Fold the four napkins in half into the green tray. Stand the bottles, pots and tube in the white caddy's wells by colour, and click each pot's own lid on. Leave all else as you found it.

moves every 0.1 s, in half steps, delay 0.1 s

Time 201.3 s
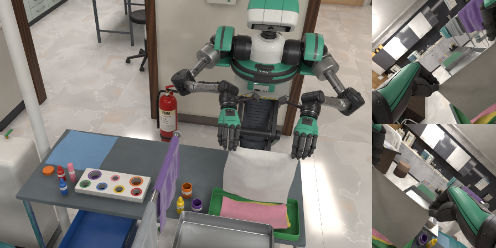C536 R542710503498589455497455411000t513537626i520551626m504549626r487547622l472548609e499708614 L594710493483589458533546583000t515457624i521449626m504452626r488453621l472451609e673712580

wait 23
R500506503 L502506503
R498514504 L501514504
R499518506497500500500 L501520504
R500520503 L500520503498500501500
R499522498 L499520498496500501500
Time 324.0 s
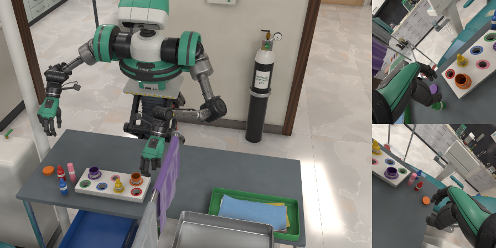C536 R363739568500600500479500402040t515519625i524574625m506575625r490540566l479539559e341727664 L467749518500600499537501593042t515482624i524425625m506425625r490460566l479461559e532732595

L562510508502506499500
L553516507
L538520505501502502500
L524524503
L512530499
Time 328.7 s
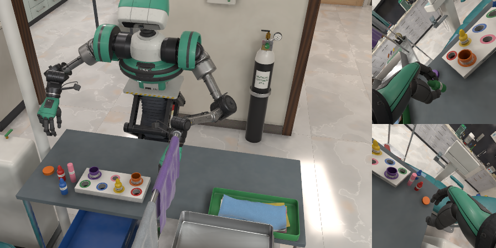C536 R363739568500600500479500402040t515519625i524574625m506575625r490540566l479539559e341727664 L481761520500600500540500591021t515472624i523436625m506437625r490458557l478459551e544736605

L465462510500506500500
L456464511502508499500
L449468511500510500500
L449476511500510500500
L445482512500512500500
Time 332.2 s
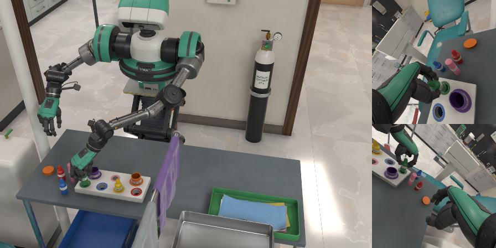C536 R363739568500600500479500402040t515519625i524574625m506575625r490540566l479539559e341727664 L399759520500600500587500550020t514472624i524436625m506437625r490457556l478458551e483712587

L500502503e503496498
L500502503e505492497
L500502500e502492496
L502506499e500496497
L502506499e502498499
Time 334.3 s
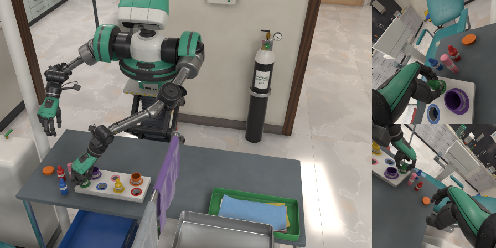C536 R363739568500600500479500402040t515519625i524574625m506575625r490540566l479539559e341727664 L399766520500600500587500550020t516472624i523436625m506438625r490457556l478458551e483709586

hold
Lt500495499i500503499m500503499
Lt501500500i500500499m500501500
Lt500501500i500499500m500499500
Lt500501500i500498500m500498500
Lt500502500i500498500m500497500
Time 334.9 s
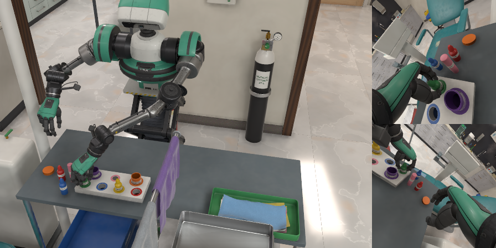C536 R363740568500600500479500402040t515519625i524574625m506575625r490540566l479539559e341727664 L399766520500600500587500550023t516474625i523434625m506437626r490457556l478458551e483709586

Lt500503500i500497500m500497500
Lt500504500i500495500m500494500r500502503l500501503
Lt499503500i500497501r500501503
Lt499501500r500502507l501502506
Lr500501505l501501504
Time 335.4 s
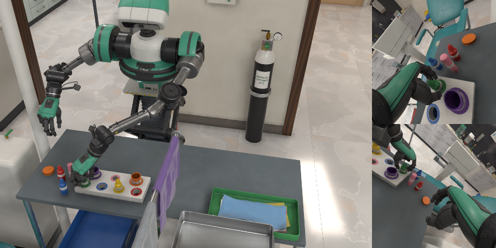C536 R363739568500600500479500402040t515519625i524574625m506575625r490540566l479539559e341727664 L399766520500600500587500550034t516478624i523429626m506429626r490458559l478460553e483709586

L500494500r500500503l500500503
L500486500r500500502l500500502
L500474500r500500502e509480491
L500462500e511470488
L502454499r500500501l501500501e512466486
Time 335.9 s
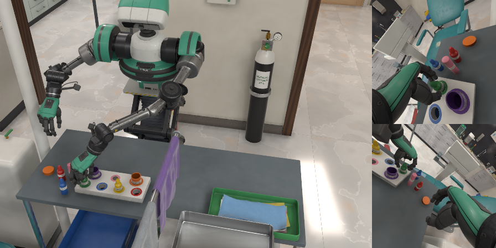C536 R363739568500600500479500402040t515519625i524574625m506575625r490540566l479539559e341727664 L399762520500600500587500550034t515478624i523429626m506429626r490459565l478461558e484708585

L501450502r500501501e511466488
L501458502e509472491
hold
L500496500
hold
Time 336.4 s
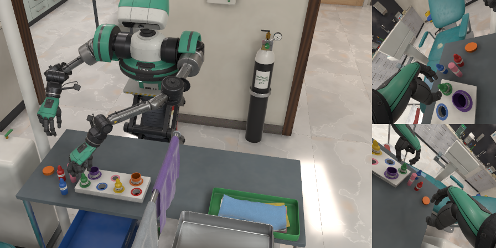C536 R363739568500600500479500402040t515519625i524574625m506575625r490540566l479539559e341727664 L399753520500600500587500550034t515478624i523429626m506429626r490460566l479461559e486700583

hold
L516490501500496500500t500501500i500499500m500499500
L531480505500492500500t500502500i500498500m500498500
L543474506500488500500m500498500
R502498499 L548474506500486500500
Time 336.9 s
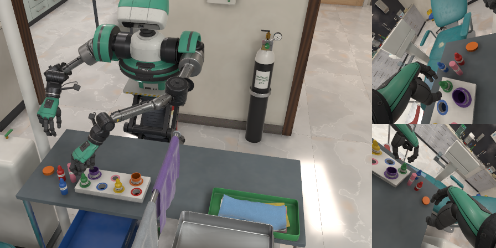C536 R363740568500600500479500402040t515519625i524574625m506575625r490540566l479539559e341727664 L403751521500600500585500553036t515479624i523428626m506428626r490460566l479461559e491700581

R504498492 L556478503501486502500t500502500i500498500m500498500
R509500484 L560484502503484500500
R514500478500498500500 L569488501502482499500t500503500i500497500m500497500e571488494
R516500474m500499500 L575490499500482500500t500502500i500499500m500499500e574486497
R518500470 L583490496500480500500t500503500i500497500m500497500e577490502
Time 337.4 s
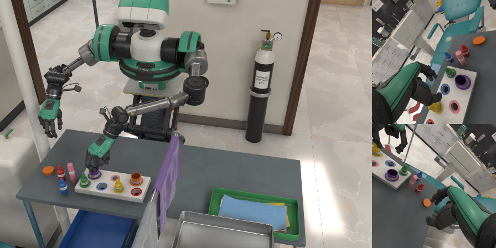C536 R365740564500600500480500402040t515519625i524574625m506575625r490540566l479539559e342728660 L419747521500600500576500565042t515482624i523425626m506424626r490460566l479461559e510697578

R520500469500498500500 L589490494502478499500t500502500i500498500m500498500e575492506
R520502466 L593494493502476499500t500503500i500497500m500497500e576494510
R521502463498496501500t500502500i500499500 L594494491502476499500t500502500e575492516
R523502460t500501500 L597496488502478499500t500503500i500497500m500497500
R523504460499498498500 L598498487502478499500m500499500
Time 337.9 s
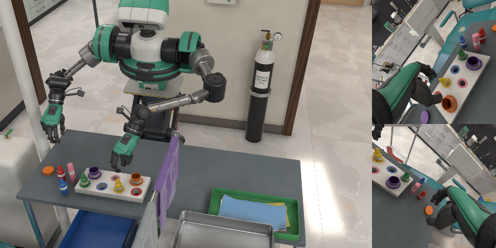C536 R370740555499600500482500402039t515520625i524574625m506574625r490540566l479539559e346729651 L442745519500600500560500580049t515485624i523421626m506421626r490460566l479461559e530695580

R523506460499498498500 L597500486500480500500t500503500i500498500m500498500
R525506458 L595500485500480500500
R523506457498496501500 L593500483502480499500t500502500i500498500m500498500e553494527
R522508455 L593500483502480499500t500502500i500498500m500498500e547494526
R524512454500496500500 L591500483500482500500i500498500m500498500e546494527
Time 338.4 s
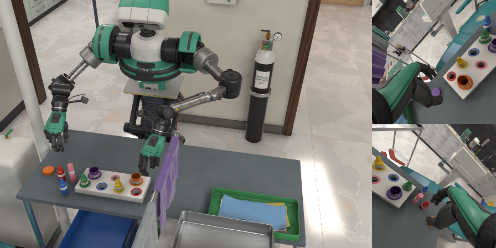C536 R376742545500600500484500401038t515520625i524573625m506574625r490540566l479539559e352730640 L465745516500600500546500589055t514488624i523419626m506419626r490460566l479461559e547695587

R524514454500496500500 L586504484500482500500t501502500i500498500m500498500e540500526
R523514457 L582502481500484500500e534498525
R519518465498498501500 L579504484502486499500t500502500m500498500e530496523
R513520474 L573504483500486500500t500501500
R509524484 L567504485500488500500t500501500i500499500
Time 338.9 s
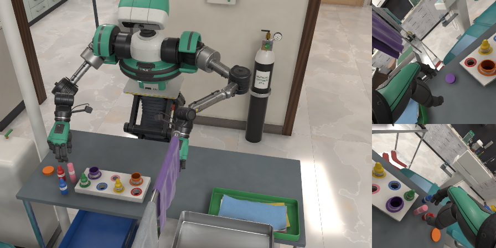C536 R382746534500600501487501401038t515520625i524573625m506574625r490540566l479539559e359729631 L488745511500600500532500595060t515491624i523416626m506416626r490460566l479461559e557694594

R505524489 L560502485500490500500
R502526496499498498500 L554504487499490498500
R502526499 L548504488499492498500
R500524500 L539504490500494500500
R500516500 L523502494500496500500
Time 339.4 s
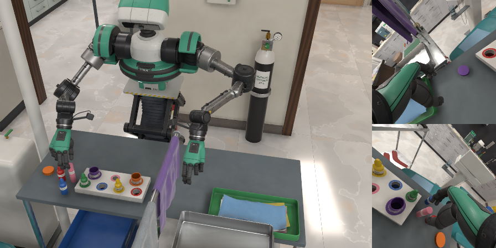C536 R384752531500600500488500401038t515520625i524573625m506574625r490540566l479539559e361731631 L504747508500600500522500597061t515491625i524415626m506415626r490460566l479461559e562694599

L508500497
hold
L500498500
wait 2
R501504502
R501510502
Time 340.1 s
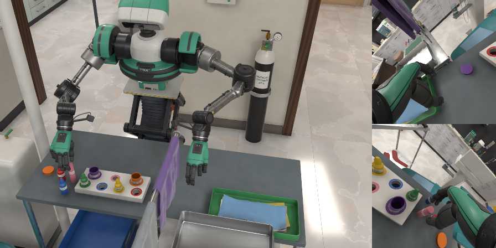C536 R384755531500600500488500401038t515520625i524573625m506574625r490540566l479539559e361732632 L507747507500600500521500598061t515491625i523415626m506415626r490460566l479461559e563695599

R504520502
R504526502
R503530500
R500528500
R501522502
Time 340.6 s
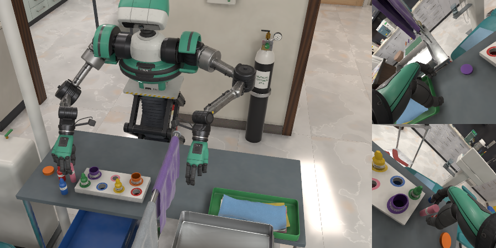C536 R384761531500600500488500401038t515520625i524573625m506574625r490540566l479539559e361734633 L507747507500600500521500598061t515491625i523415626m506415626r490460566l479461559e563695599

R500514500
R500506500
hold
hold
Rt500503500i500497500m500497500
Rt500505500i500495500m500495500
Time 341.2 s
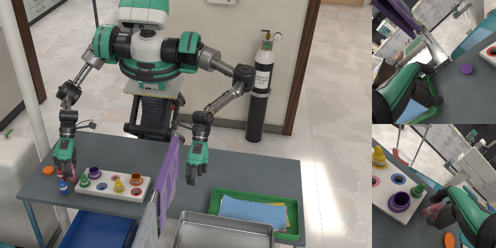C536 R384763531500600500488500401038t515520625i524573625m506574625r490540566l479539559e362735634 L507747507500600500521500598061t515491625i523415626m506415626r490460566l479461559e563695599

Rt500505500i500495500m500495500
Rt500505500i500495500m500495500
Rt500505500i500495500m500495500
Rt500505500i500495500m500495500
Rt500505500i500495500m500495500
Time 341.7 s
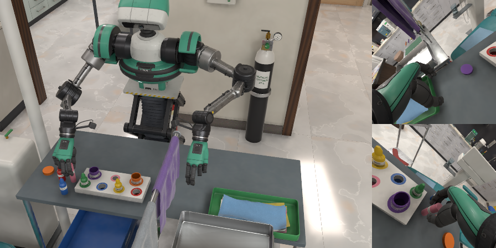C536 R384763531500600500488500401023t515527625i524566625m506566625r490540566l479539559e362735634 L507747507500600500521500598061t515491625i523415626m506415626r490460566l479461559e563695599

Rt499505500i500495500m500495500
Rt499500500i500494500m500499500
Rt500504499i500498499m500498499
Rt501510497i499497498m500496498r500500499l500500499
Rt502516495i499496498m500494497r500500497l500500497
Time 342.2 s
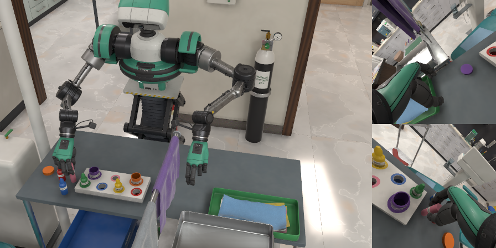C536 R384763531500600500488500401017t515529625i524560626m506562626r490540566l479539559e362735634 L507747507500600500521500598061t515491625i523415626m506415626r490460566l479461559e563695599

hold
Rt501513496i499494498r500500497l501500497
Rm499493497r500500497
Ri499493498l501500498
Rt501513496r500500497l500500498
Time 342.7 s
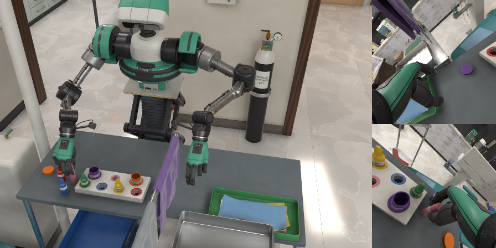C536 R384763531500600500488500401014t516532624i524561625m506562625r490540562l479539556e362735634 L507747507500600500521500598061t515491625i523415626m506415626r490460566l479461559e563695599

Rl500500498
Rt501514496i498493498r500501497l500500498
R500498500m500493498l500501498
R500490500
R500480500r499501499l500501499
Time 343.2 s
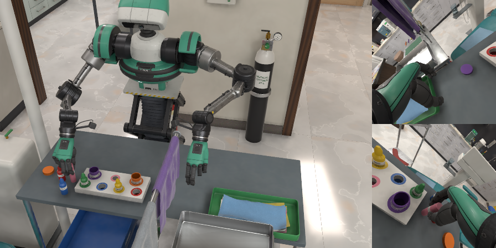C536 R384763531500600500488500401014t515532624i524561625m506562625r490541558l479540552e362735634 L507747507500600500521500598061t515491625i523415626m506415626r490460566l479461559e563695599

R500470500
R501468502
R502464503r500502499l500501499
R506460501500498500500
R511456502500496500500
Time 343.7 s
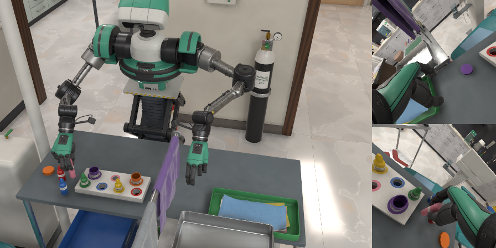C536 R385756532500600500488500401014t515532624i524561625m506562625r490542556l478541551e361733632 L507747507500600500521500598061t515491625i523415626m506415626r490460566l479461559e563695599

R518456505500492500500
R523462506501492502500
R529472504501492502500
R540482501500490500500
R549484500500490500500
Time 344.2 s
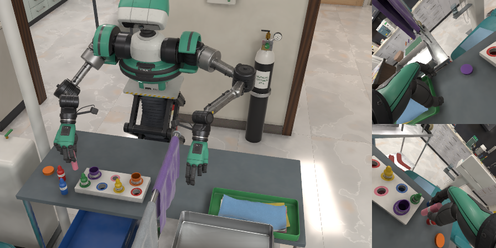C536 R389747532500600500493500400014t515532624i524561625m506562625r490543556l478542551e362730629 L507747507500600500521500598061t515491625i523415626m506415626r490460566l479461559e563695599

R557488497500490500500e516492481
R561490496500490500500
R561494496500490500500
R558500496499490498500
R555504495499492498500
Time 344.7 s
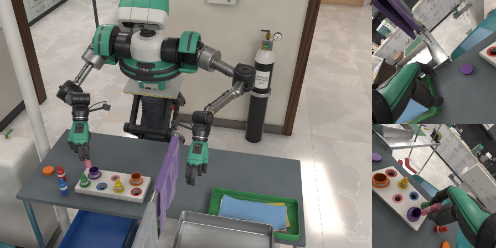C536 R404744532499600500503500400014t515532624i524561625m506562625r490543556l478542551e367729624 L507747507500600500521500598061t515491625i523415626m506415626r490460566l479461559e563694599

R554506494500492500500
R554508494500492500500
R551508493500492500500
R547510494500494500500
R541514493500496500500
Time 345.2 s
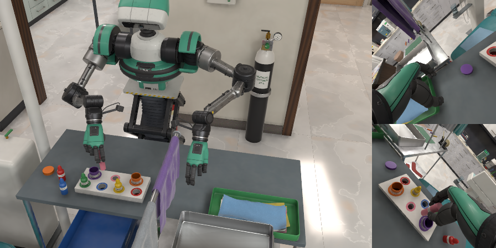C536 R417745530500600500510500401014t515532624i524561625m506562625r490543556l478542551e374730620 L507747507500600500521500598061t515491625i523415626m506415626r490460566l479461559e563694599

R538520495500496500500
R537522496
R527524496
R515524497
R506524501
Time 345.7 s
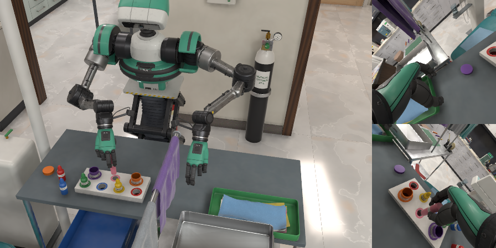C536 R428751529500600500514500401014t515532624i524561625m506562625r490543556l478542551e379731618 L507747507500600500521500598061t515491625i523415626m506415626r490460566l479461559e563694599

R501522502
hold
R500504500
hold
hold
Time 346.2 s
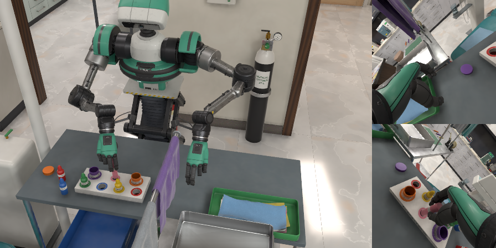C536 R429755529500600500514500401014t515532624i524561625m506562625r490543556l478542551e380733619 L507747507500600500521500598061t515491625i523415626m506415626r490460566l479461559e563694599

R498500501497498500500
R498500501494498499500
R498502501496500501500
R498504501
R500504500
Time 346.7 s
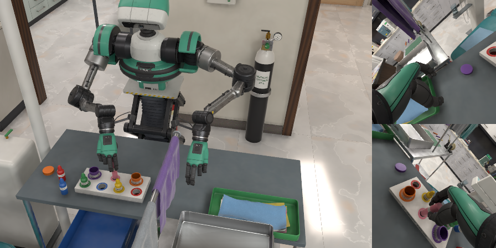C536 R429756529500600498514498401014t515532624i524561625m506562625r490543556l478542551e379733620 L507747507500600500521500598061t515491625i523415626m506415626r490460566l479461559e563694599

R500506500
R500506500
R498506501t500513496i499492497m500492497
R498504501
R501504502
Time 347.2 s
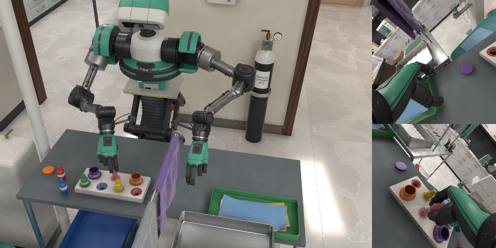C536 R429757529499600498514498401014t515532624i524560625m506562625r490543556l478542551e379734621 L507747507500600500521500598061t515491625i523415626m506415626r490460566l479461559e563694599

R501504502
hold
hold
hold
R500506500
R500512500
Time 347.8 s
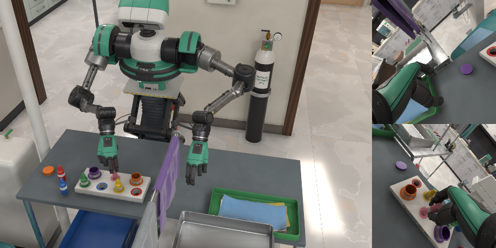C536 R429758529500600498514498401014t515532624i524560625m506562625r490543556l478542551e379734621 L507747507500600500521500598061t515491625i523415626m506415626r490460566l479461559e563694599

R500514500
R500512500
R500510500
R500508500
R500506500
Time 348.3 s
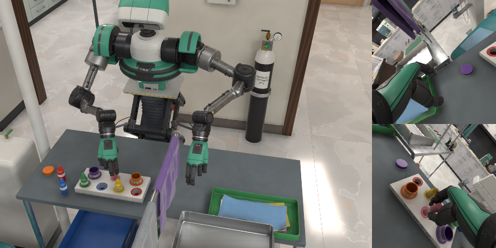C536 R429761529499600498514498401014t515532624i524560625m506561625r490543556l478542551e379735622 L507747507500600500521500598061t515491625i523415626m506415626r490460566l479461559e563694599

R501504502
hold
hold
hold
Rt501507498i499496499m500496498
Rt501500500i500499500m500499500
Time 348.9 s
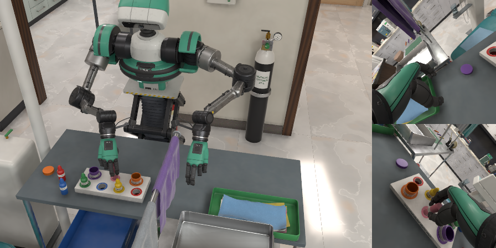C536 R429762529499600498514498401014t515532624i524560625m506561625r490543556l478542551e380736622 L507747507500600500521500598061t515491625i523415626m506415626r490460566l479461559e563694599

Rt500499500i500501500m500501500
Rt500499500i500502500m500502500
Rt500499500i500503500m500503500
Rt500498500i500503500m500503500
Rt500495500i500506500m500506500r500498503l500499503
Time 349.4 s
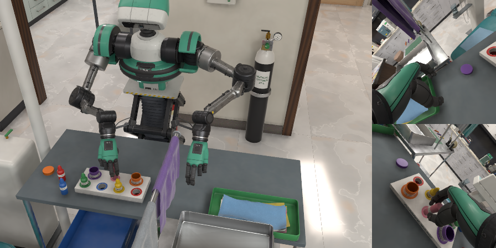C536 R429762529499600498514498401019t515529625i524563625m506564625r490543556l478542551e380736622 L507747507500600500521500598061t515491625i523415626m506415626r490460566l479461559e563694599

Rr500497504
Rr500498506l501498506
Rl501499504
R500496500i500501500l500500503
R500488500m501500500r500500502l500500502
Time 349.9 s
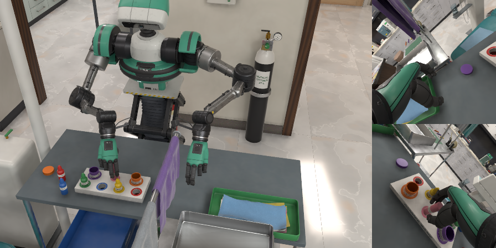C536 R429762529499600498514498401029t515525624i524569625m506570625r490540562l478540557e380736622 L507747507500600500521500598061t515491625i523415626m506415626r490460566l479461559e563694599

R500474500r500500502
R500460500r500500502
R500450500r500500502l501500501
R498446501
R498458501
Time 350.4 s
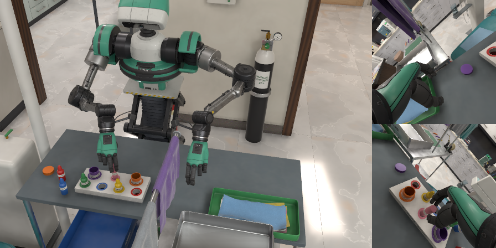C536 R429755529500600498514498401030t515525624i524569625m507570625r490540565l478539559e379733620 L507747507500600500521500598061t515491625i523415626m506415626r490460566l479461559e563694599

R501478502
hold
hold
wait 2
R490494500500502500500t500499500i500501500m500501500e490492500
R478486500502506499500t500498500i500502500m500502500
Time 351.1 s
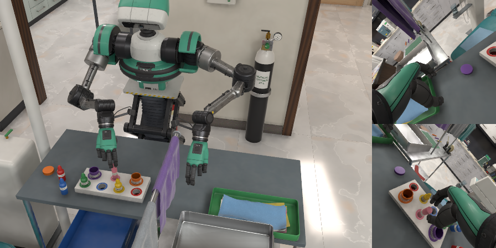C536 R429749529500600498514498401030t515525624i524569625m507570625r490540566l479540559e380731619 L507747507500600500521500598061t515491625i523415626m506415626r490460566l479461559e563694599

R470484502504508499500
R466488504504508499500t500498500i500502500m500502500
R461492503502508499500t500498500
R453496503500508500500t500498500i500502500m500502500
R449500504500508500500
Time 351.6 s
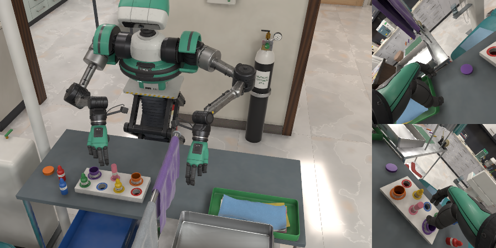C536 R420746529500600500507500400036t515522624i524572625m507573625r490540566l479540559e376730619 L507747507500600500521500598061t515491625i523415626m506415626r490460566l479461559e563694599

R445500505500510500500t500498500i499502500
R441500507500510500500
R439502506501510502500t500498500m500501500
R436502506501510502500i500501500
R436504506500510500500m500501500
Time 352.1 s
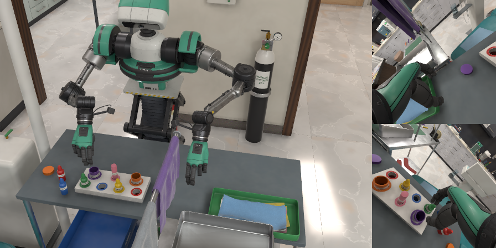C536 R406747530500600500499500400040t515520624i523574625m507574625r490540566l479540559e369730624 L507747507500600500521500598061t515491625i523415626m506415626r490460566l479461559e563694599

R434504507500510500500
R434504507500510500500
R434504507500512500500
R434506507500514500500
R436510506500514500500
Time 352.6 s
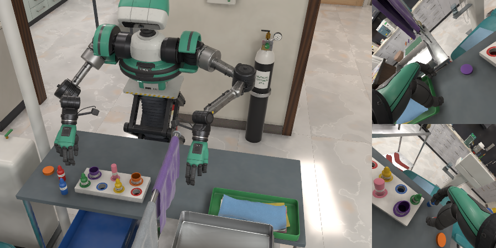C536 R387748532500600500488500401041t515519624i523575625m507575625r490540566l479540559e362731629 L507747507500600500521500598061t515491625i523415626m506415626r490460566l479461559e563694599

R439514506500512500500
R447516505500510500500
R462518505500506500500
R475522503
R486526500
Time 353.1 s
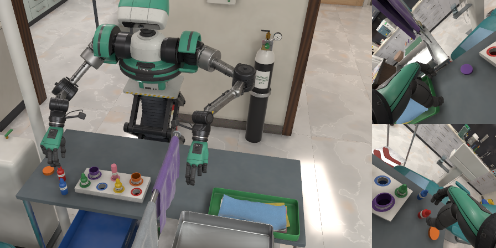C536 R374752533500600500480500402041t515519624i523575625m507575625r490540566l479540559e358731634 L507747507500600500521500598061t515491625i523415626m506415626r490460566l479461559e563694599

R493530500
R496530501e496504508
R498518501
R498504501
hold
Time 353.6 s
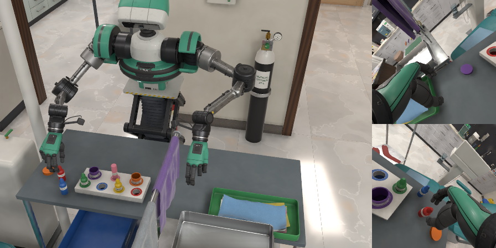C536 R372758533500600500480500402041t515519624i523575625m507575625r490540566l479540559e357732637 L506747507500600500521500598061t515491625i523415626m506415626r490460566l479461559e563694599

hold
R500504500
R502512499
R502520499
R499526498
R499530498
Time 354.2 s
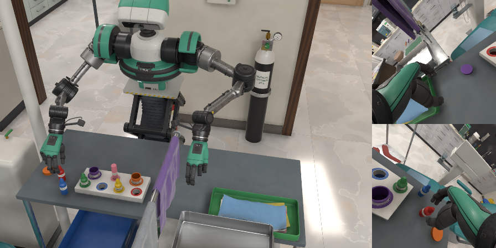C536 R372760533500600500480500402041t515519624i523575625m507575625r490540566l479540559e357733637 L507747507500600500521500598061t515491625i523415626m506415626r490460566l479461559e563694599

R500528500
R501522502
R501514502
R500508500
hold
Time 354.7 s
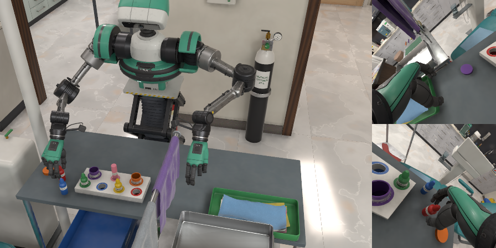C536 R372767533500600500480500402041t515519624i523575625m507575625r490540566l479540559e358735638 L507747507500600500521500598061t515491625i523415626m506415626r490460566l479461559e563694599

hold
Rt500503500i500497500m500497500
Rt500506500i500495500m500495500
Ri500495500m500495500
Rt500505500i500495500m500495500
